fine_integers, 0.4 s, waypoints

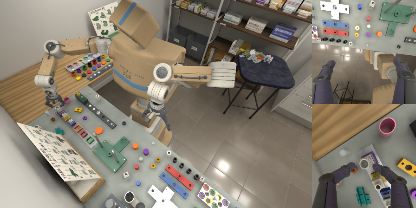R 387 -540 106, 6 -32 -95, -74 63 -26, 39, tips 0 -28 146, 0 27 146. L 288 243 395, 0 0 -100, 0 -100 0, 126, tips 0 75 146, 0 -74 147. Base. Camera 653 414 1081, -54 -26 -80, -48 87 4
38651,-53998,10641,12326,-27655,4929,3853,0,-2779,14622,0,2734,14639,28766,24263,39514,-31398,0,39,12610,0,7456,14602,0,-7402,14656,0,0,0

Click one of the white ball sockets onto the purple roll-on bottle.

38785,-54217,10693,4425,-31070,93,3906,0,-2784,14578,0,2760,14632,28777,24245,39510,-31392,1,35,12610,0,7456,14602,0,-7402,14656,0,3,1
